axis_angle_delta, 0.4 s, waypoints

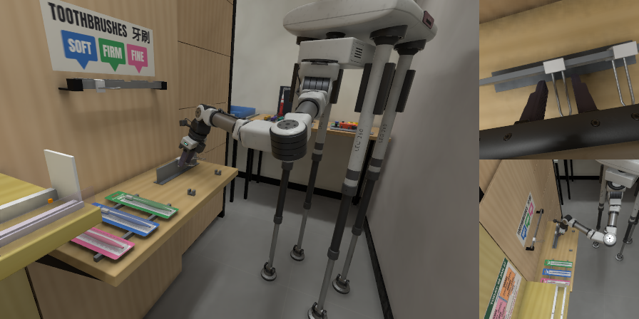R 611 -306 792, 20 -37 -91, -89 -46 0, 36. Base. Camera 1021 472 1120, -63 -70 -33, -75 65 7

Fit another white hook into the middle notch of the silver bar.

position: 0.1 -0.3 -0.7; rotation: -0.66 -0.75 -0.04 0.1
base: 0.0 0.0 0.0
